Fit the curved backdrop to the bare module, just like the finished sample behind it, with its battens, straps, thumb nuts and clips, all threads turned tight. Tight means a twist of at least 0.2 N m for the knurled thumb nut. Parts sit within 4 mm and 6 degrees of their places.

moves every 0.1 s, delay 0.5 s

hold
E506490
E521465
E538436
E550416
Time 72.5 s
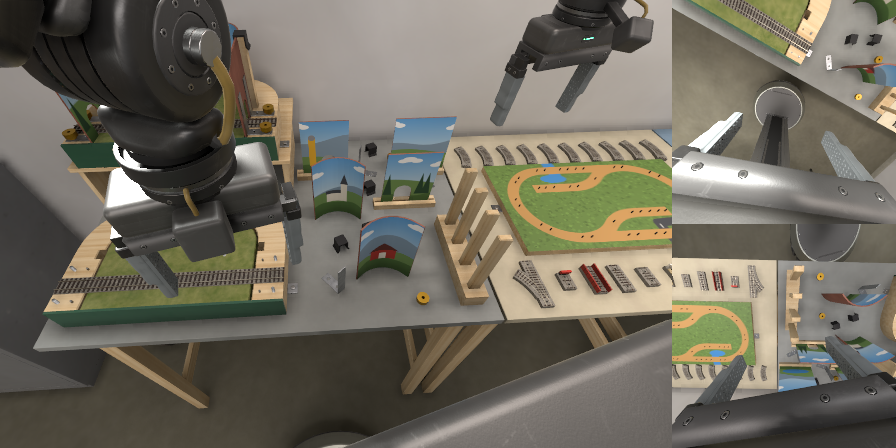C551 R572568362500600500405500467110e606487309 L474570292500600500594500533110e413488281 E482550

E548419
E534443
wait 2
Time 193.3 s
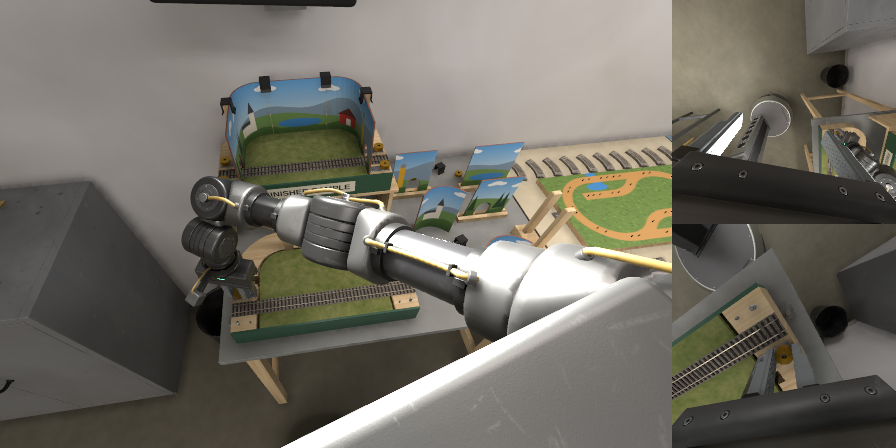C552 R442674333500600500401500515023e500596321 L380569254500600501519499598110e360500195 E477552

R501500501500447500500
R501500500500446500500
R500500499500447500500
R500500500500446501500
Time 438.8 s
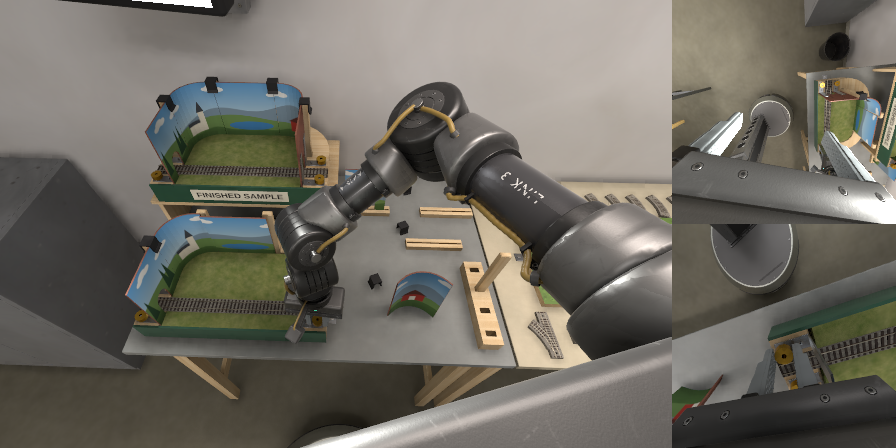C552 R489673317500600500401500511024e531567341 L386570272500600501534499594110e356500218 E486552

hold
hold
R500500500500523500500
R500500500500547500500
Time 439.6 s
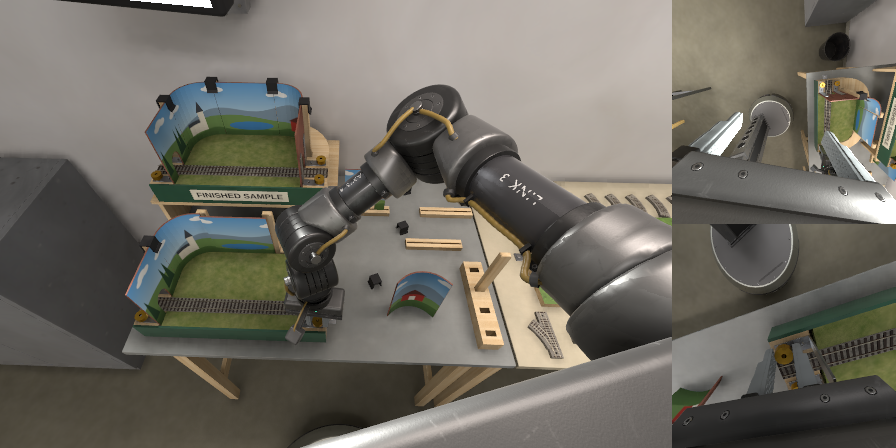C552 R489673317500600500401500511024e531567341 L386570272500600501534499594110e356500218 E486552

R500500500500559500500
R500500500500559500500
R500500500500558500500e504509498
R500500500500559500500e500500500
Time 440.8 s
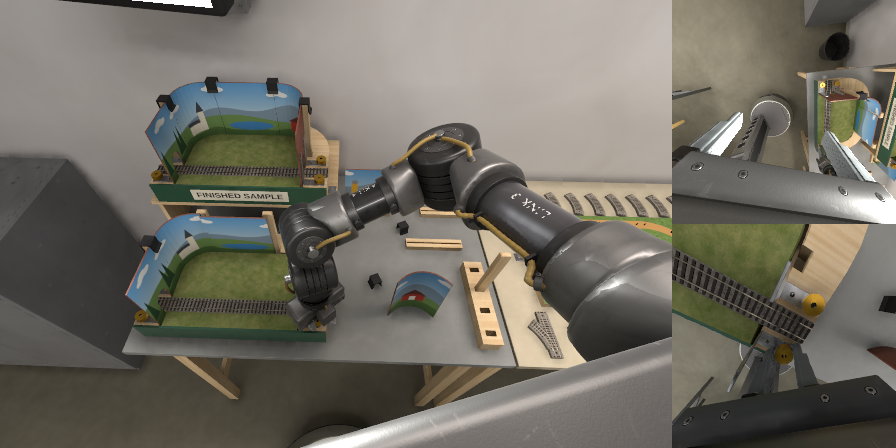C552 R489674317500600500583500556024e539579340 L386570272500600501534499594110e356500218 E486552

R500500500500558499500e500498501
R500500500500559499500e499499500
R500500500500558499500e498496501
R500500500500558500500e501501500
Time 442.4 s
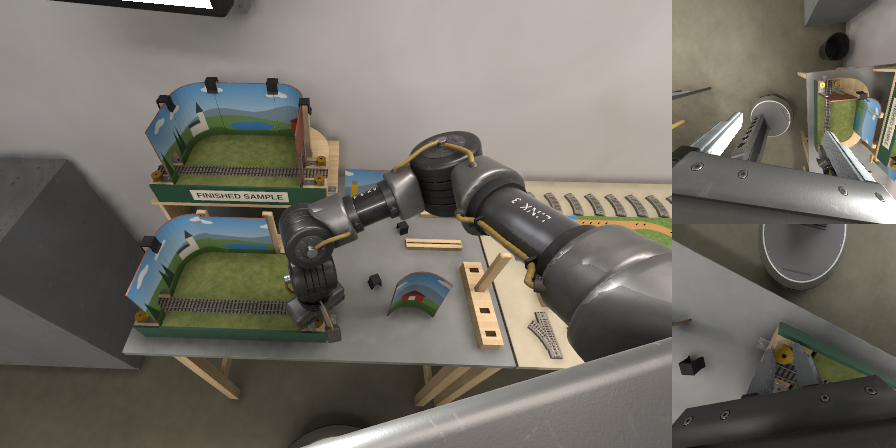C552 R489674317500600500422500438024e540583339 L386570272500600501534499594110e356500218 E486552

R500500500500496500500
R500500500500476500500e496491503
R500500500500454500500
R501499500500442500500
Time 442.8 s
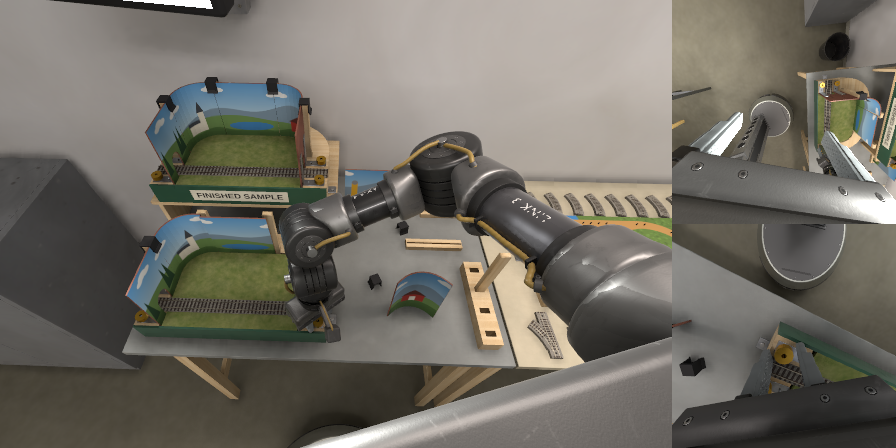C552 R489674317500600500422500438034e540583339 L386570272500600501534499594110e356500218 E486552

R501499500500440500500
R501500500500440500500e493486502
R500500499500440500500
R500500500500439500500e491483502
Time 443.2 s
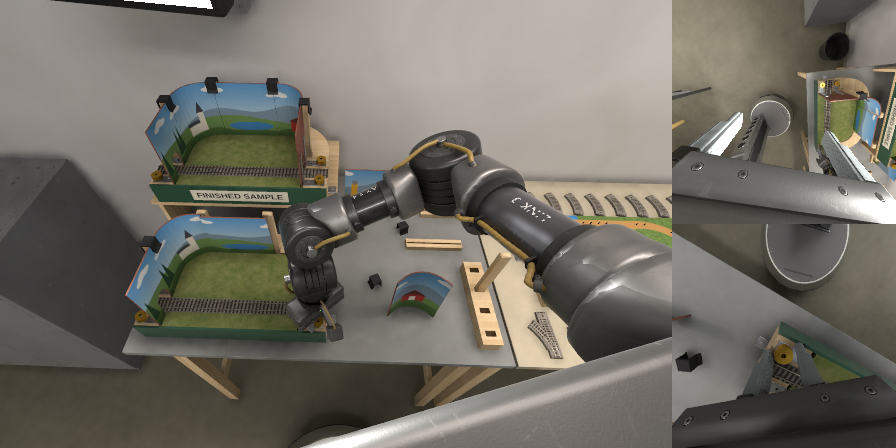C552 R489674317500600500431500428031e540581339 L386570272500600501534499594110e356500218 E486552

R500500500499439500500
R500500500500440501500
R500500499500440501500e490485500
R500499500500440500500
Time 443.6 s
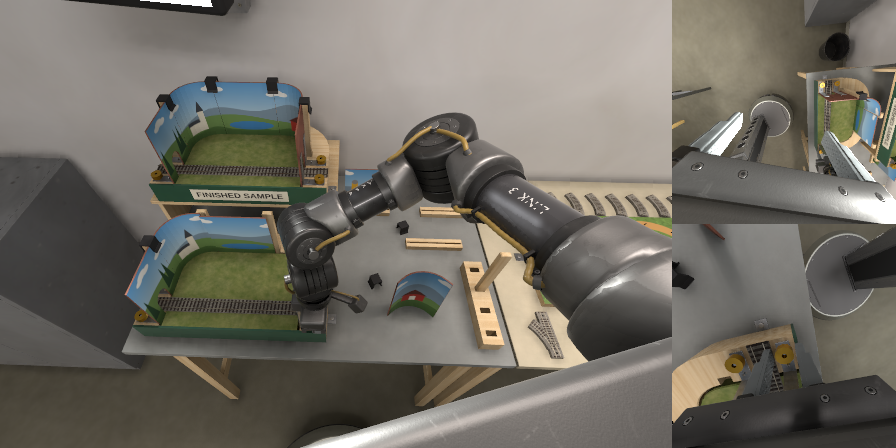C552 R489674317500600500508500400031e537576340 L386569272500600501534499594110e356500218 E486552

R500499500500440500500e494490500
R500500500500440501500
R501500500500441500500e500500500
R500500500500440500500
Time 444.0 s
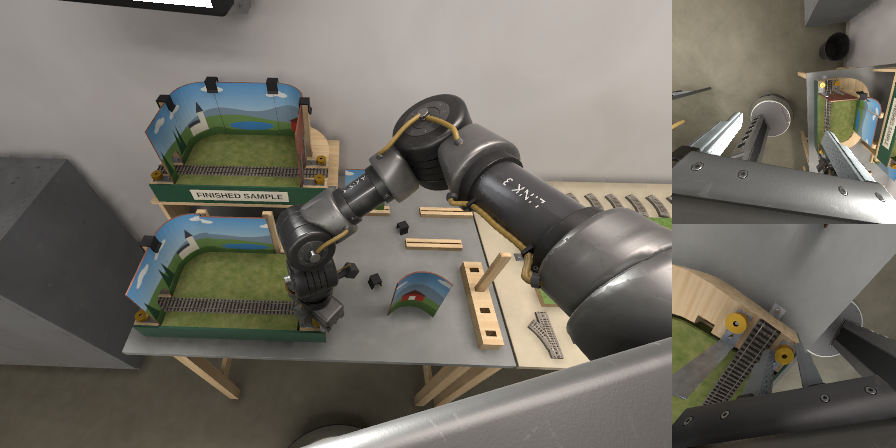C552 R489674317500600500582500443031e533570341 L386570272500600501534499594110e356500218 E486552

R500500500500439501500e502503500
R500499501500440501500
R501500500500441500500e501502500
R500500500500440500500e501502500
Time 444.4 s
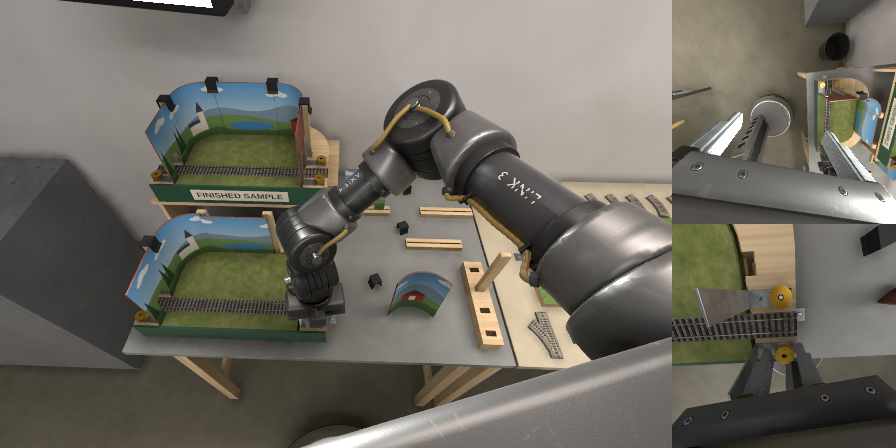C552 R489674317500600500596500526031e530565341 L386570272500600501534499594110e356500218 E486552

R500500499500440500500e502504500
R500500500500440501500
R501500500500439501500e500500500
R500499500500440500500e500500500
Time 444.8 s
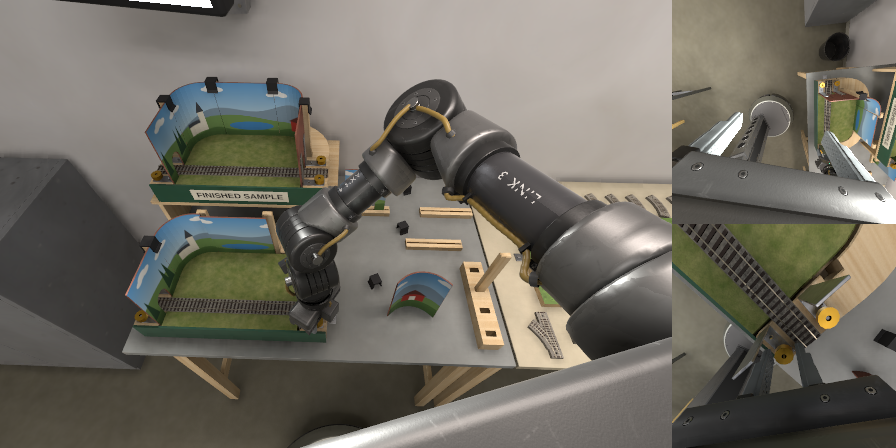C552 R489674317500600500542500591031e530565341 L386570272500600501534499594110e356500218 E486552

R500500500500444500469e501502500
R500500500500464500500
R501500500500486500500
hold
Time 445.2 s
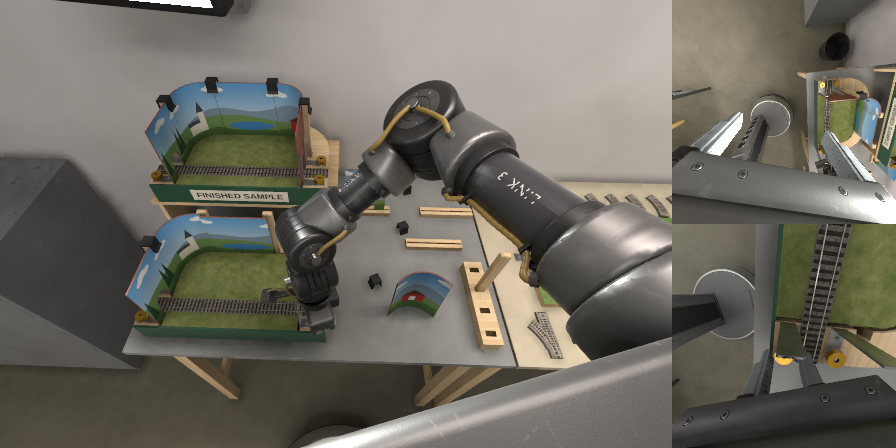C552 R489674317500600500457500590031e530565341 L386570272500600501534499594110e356500218 E486552

R500500500500504500500
R500500500500523500500
R500500500500544500500
R500500500500554500500
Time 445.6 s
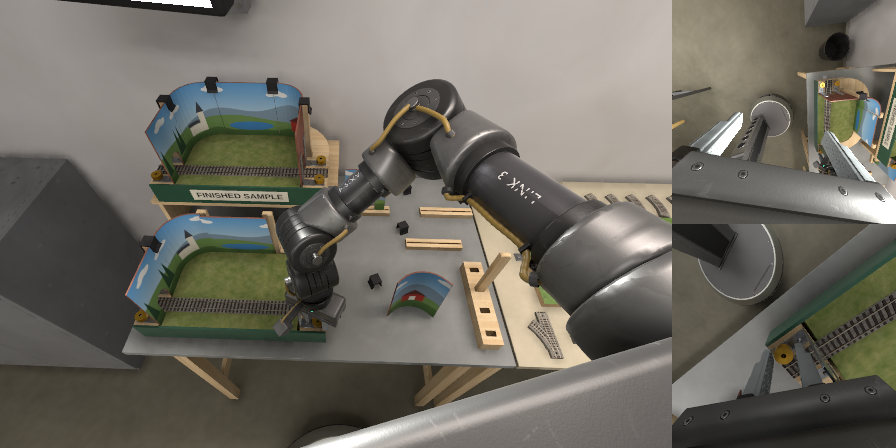C552 R489674317500600500408500539025e530565341 L386570272500600501534499594110e356500218 E486552

R500500500500556500500
R500500500500556500500
R500500500500557500500
R500500500500557500500
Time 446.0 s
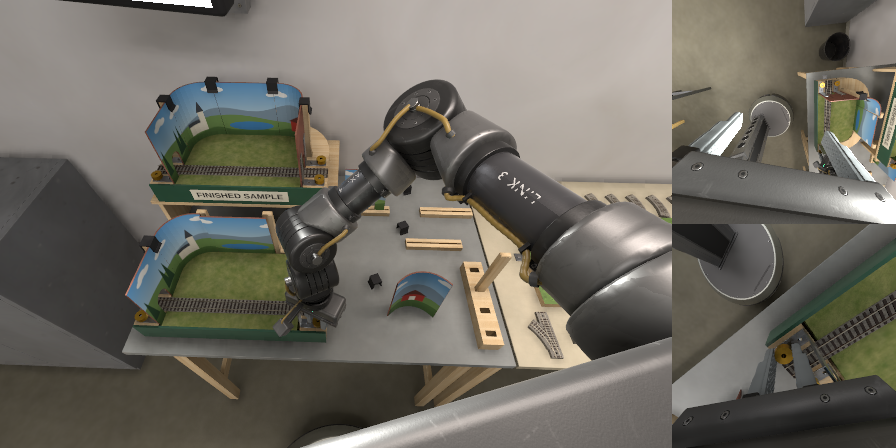C552 R489674317500600500413500548023e531566341 L386570272500600501534499594110e356500218 E486552

R500500500499557500500
R500500500499556500500
R500500500500556499500
R500500500500557499500e500501500
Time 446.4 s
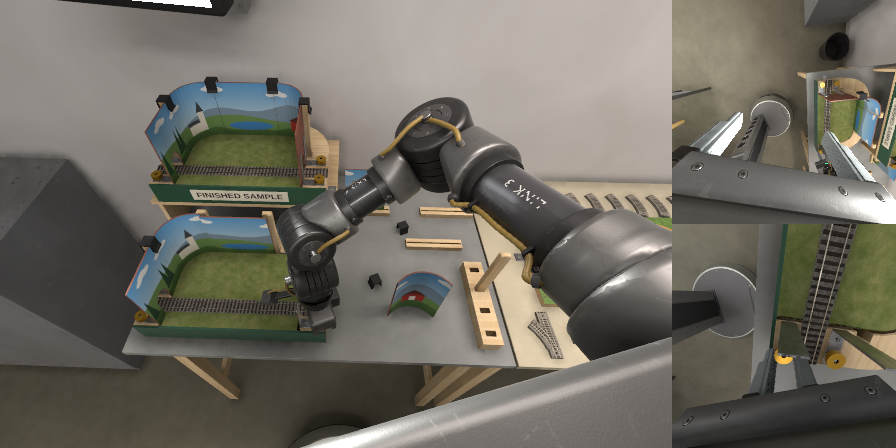C552 R489674317500600500474500597023e535572341 L386570272500600501534499594110e356500218 E486552

R500500500500557500500
R500500501500557500500e498498500
R500500501500557500500e499498500
R500500501500557500500e500499500
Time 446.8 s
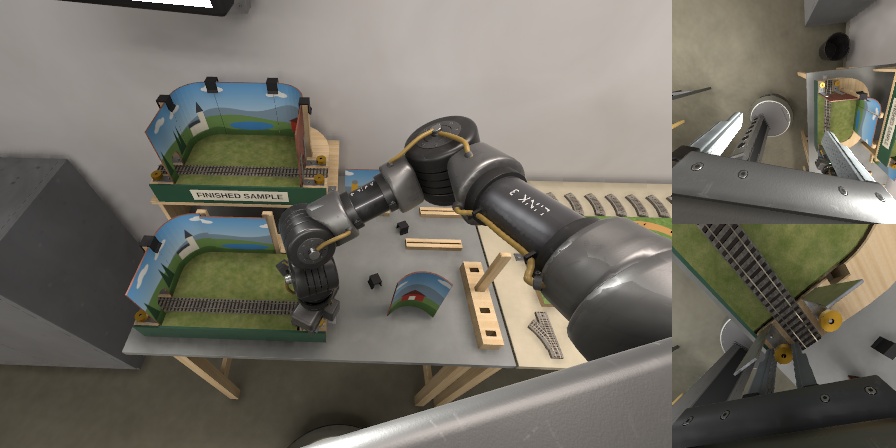C552 R489674317500600500553500585023e539578340 L386570272500600501534499594110e356500218 E486552

R500500501500557500500e499499500
R500500501500556499500
R500500501500557499500e499498501
R500500500500557500500e500498501
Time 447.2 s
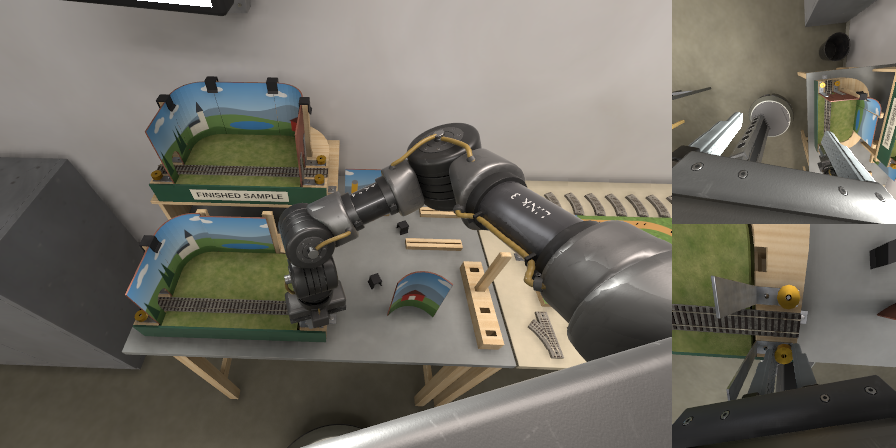C552 R489674317500600500598500519023e539580340 L386569272500600501534499594110e356500218 E486552

R501500500500557500500e500497501
R501500500499557500500e500499500
R501500500499557499500
R501500500500557499500e500500500
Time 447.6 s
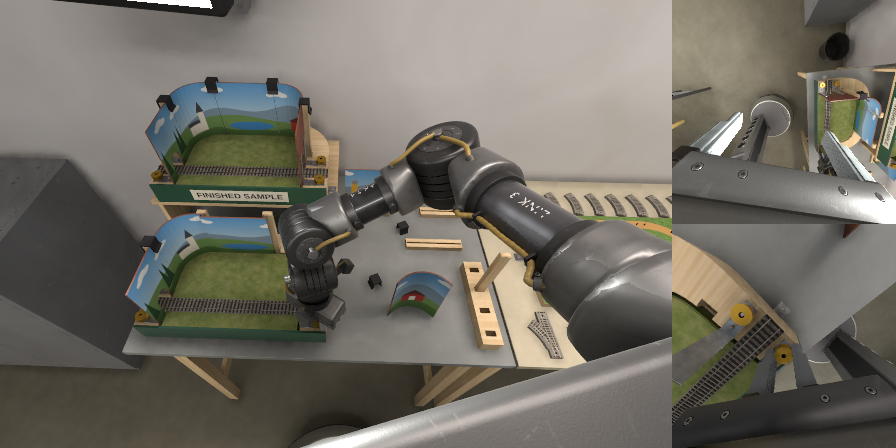C552 R489674317500600500581500441023e539580340 L386570272500600501534499594110e356500218 E486552

R501500500500556500500
R501500500500557500500e503505499
R500500500499554500500
R500500500499533500500
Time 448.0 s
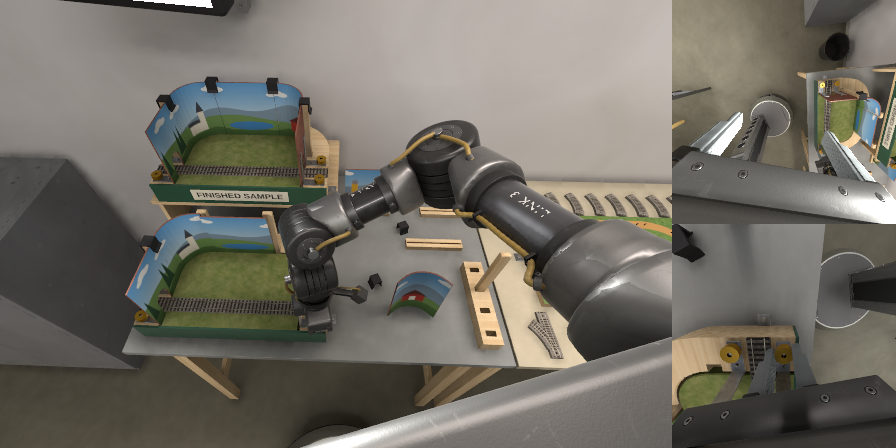C552 R489674317500600500511500401023e539579340 L386570272500600501534499594110e356500218 E486552

R500500500500513500500
hold
hold
R500500500500500500510
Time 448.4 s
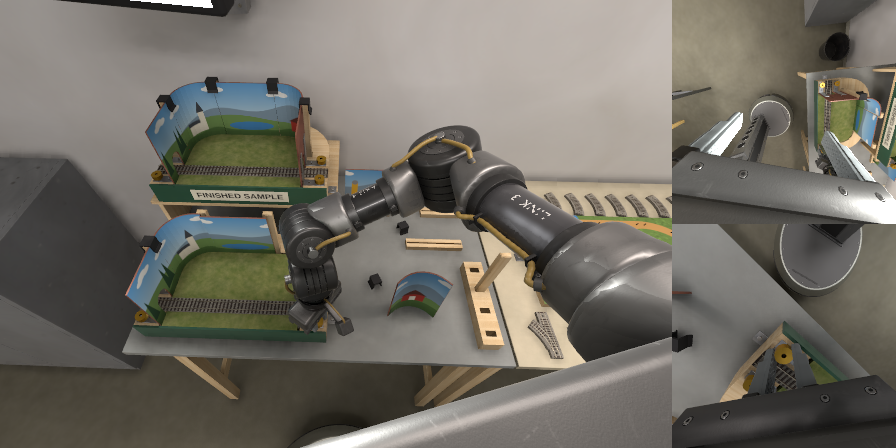C552 R489674317500600500434500425023e540581339 L386570272500600501534499594110e356500218 E486552

R500500500500500500509
hold
hold
R500500500500496500500
